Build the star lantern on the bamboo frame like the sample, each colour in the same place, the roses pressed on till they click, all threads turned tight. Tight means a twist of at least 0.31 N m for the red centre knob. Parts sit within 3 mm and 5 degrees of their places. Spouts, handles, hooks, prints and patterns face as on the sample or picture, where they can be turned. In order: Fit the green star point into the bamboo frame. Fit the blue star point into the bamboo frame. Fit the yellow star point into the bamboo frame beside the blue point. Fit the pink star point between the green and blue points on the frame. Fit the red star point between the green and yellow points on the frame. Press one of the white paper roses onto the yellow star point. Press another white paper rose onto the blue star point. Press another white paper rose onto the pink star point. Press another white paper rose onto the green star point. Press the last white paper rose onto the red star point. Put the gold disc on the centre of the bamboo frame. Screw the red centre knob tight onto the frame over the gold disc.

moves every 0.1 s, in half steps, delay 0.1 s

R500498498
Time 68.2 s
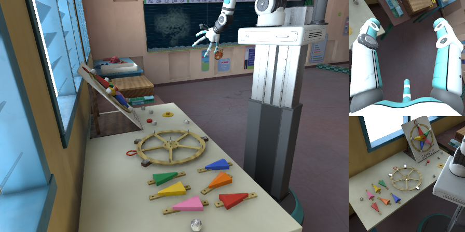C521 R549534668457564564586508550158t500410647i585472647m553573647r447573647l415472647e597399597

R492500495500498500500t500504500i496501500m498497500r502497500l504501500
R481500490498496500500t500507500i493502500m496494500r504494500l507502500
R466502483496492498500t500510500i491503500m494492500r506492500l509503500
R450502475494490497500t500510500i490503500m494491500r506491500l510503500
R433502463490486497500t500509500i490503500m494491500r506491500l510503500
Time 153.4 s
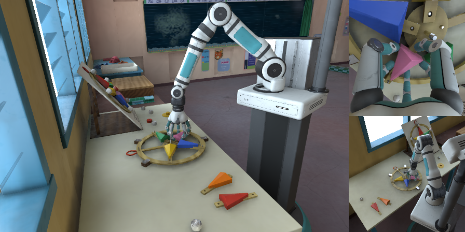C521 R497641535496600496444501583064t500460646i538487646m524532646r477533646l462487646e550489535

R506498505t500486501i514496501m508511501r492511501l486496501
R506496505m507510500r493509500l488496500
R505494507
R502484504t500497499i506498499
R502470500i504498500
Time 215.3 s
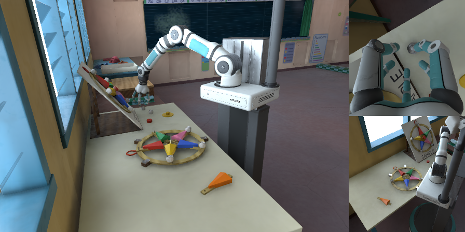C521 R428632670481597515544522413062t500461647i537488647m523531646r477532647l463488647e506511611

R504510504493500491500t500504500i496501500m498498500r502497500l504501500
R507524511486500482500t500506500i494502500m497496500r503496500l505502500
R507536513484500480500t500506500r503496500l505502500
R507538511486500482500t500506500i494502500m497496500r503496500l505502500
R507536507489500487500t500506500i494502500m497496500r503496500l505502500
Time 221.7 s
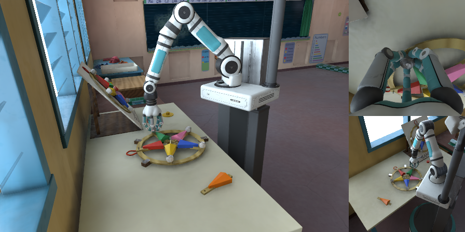C521 R462637556500600500558500419026t500483646i518495647m513518646r486519647l481494646e510485559

R500512500
R500512500
R500508500m487485490
R500506500
hold
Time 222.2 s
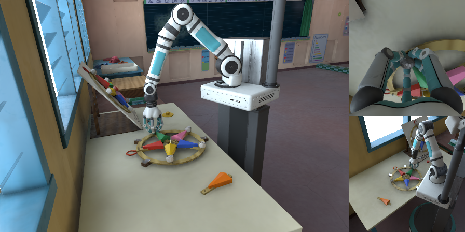C521 R462640556500600500559500419026t500483646i518495647m513518646r486519647l481494646e508487559

hold
R500510500
R502516500
R502520500
R500524500i480506489m489485490l517505490
R500526500
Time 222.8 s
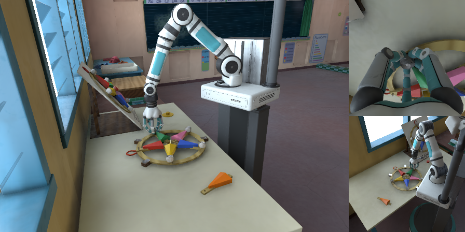C521 R462640556500600500559500419026t500483646i518495647m513518646r487519646l481494646e508487559

R500528500
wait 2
R502518500
R502508500
R502500500
R500494500
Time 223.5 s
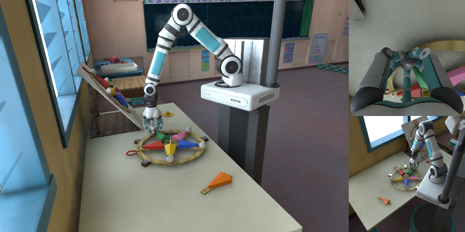C521 R462640556500600500558500419026t500483646i518495647m514518646r487519646l482494646e508487559

R500494500
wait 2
R500496500t500507497i489503495m494492496r506491496l509503496
R500498500t500501500i499500500m500499500r500499500l501500500
Rt500499500i501500500m500501500r500501500l499500500
R500500500r500501500
Rt500499499i500500499m500500499r500500499l499500499
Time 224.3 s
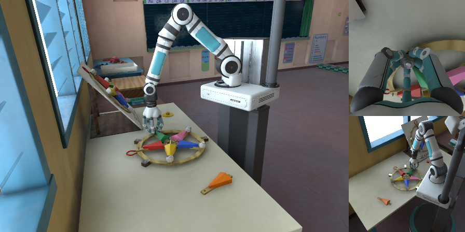C521 R462640556500600500559500419030t500481647i520495648m515520647r486521647l480493646e508487559

Ri500500499m500500499r499500499
Rt500495499i504498499m502504499r497504499l495498499
R502498500t500490500i510496499m505508500r494507500l492497500
R502496500t500487500i514494499m508512500r493509500l489496501
R504492502t500487501i512495500m508511501r493509501l488496501
R502480502t500489500i510496500m506509500r494508500l489497500
R502468502m503504500r496505500l493498500
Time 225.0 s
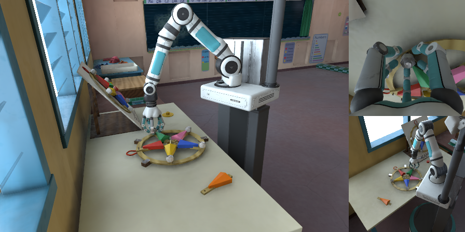C521 R462639556500600500559500419054t500468646i532490646m522530646r479529646l470490646e509486559

R504452504i503499500m501501500r498502500
R507438513m499499500r500499500
R516436542499502506500r501498500
R522442577501504512500m498498500
R528458603504504519500
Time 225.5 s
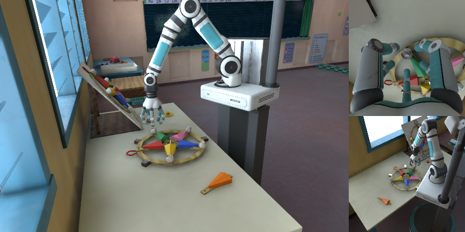C521 R463624563497600500558502418064t500461646i537488646m524533646r476532646l463488646e524475564

R524476617506506523500
R516488622506508521500
R507494625508508517500
R497500626509508511500
R485502625509510507500
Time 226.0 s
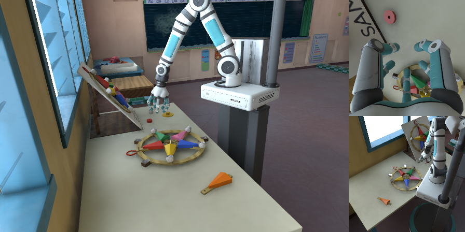C521 R467619592480598505552515416062t500461646i537488646m523532646r477531646l463488646e532472574

R475502624511510507500
R465502623511510509500
R456506620506510503500
R448512613502508496500
R446522601499506492500
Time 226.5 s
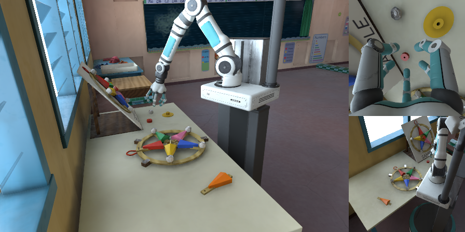C521 R459619627475596514542524413062t500461646i537488646m523532646r477531646l463488646e527477587

R449530583497506490500
R460538560497506494500
R472542537498504498500
R486534519
R495524508500500500500
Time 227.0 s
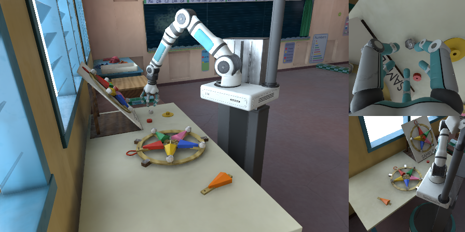C521 R447629647482598512539518410062t500461646i537488646m523532646r477531646l463488646e515492601

R500512500
hold
hold
hold
hold
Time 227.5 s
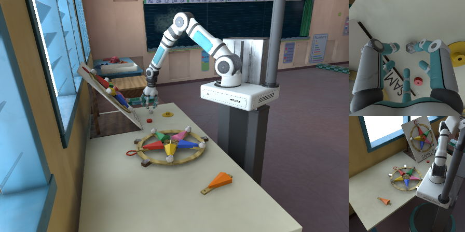C521 R446632648482598512539518410062t500461646i537488646m523532646r477531646l463488646e513495602

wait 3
R502510502495500491500t500503500i497501500m499498500r502498500l502501500
R503522508489500485500t500504500i496501500m498497500r503496500l504501500
R505534513488500483500t500504500
R505540511490500483500t500504500i496501500m498497500r503496500l504501500
R503538506491500485500t500504500i496501500m498497500r503496500l504501500
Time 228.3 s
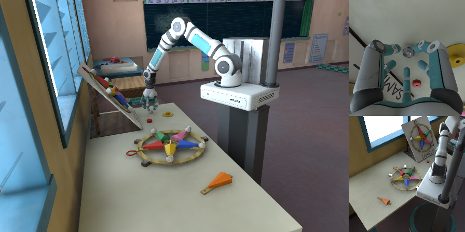C521 R447638650493600504541507409055t500465646i534489646m521529646r479528646l466489646e510501605

R504532504495500489500t500504500i496501500m498497500l504501500
R502524502496500496500t500504500i496501500m498497500r503496500l504501500
R502516500t500504500i496502500m498497500r503496500l504501500
R502508500t500504500i496502500m498497500r503496500l504501500
Rt500504500i496502500m498497500r503496500l504502500
